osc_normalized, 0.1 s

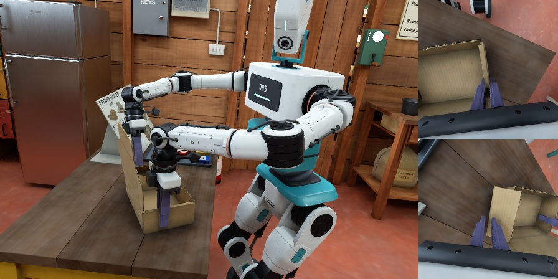R 549 -117 73, -3 34 -94, -9 94 34, 17. L 520 166 30, 0 1 -100, -10 99 1, 9. Base. Camera 681 860 541, -36 -87 -34, -93 35 8

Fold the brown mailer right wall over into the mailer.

[-0.003, 0.031, 0.023, 0.001, 0.010, 0.000, 0.21, 0.000, 0.000, 0.000, 0.000, 0.000, 0.000, 1.00, 0.000, 0.000, 0.000]
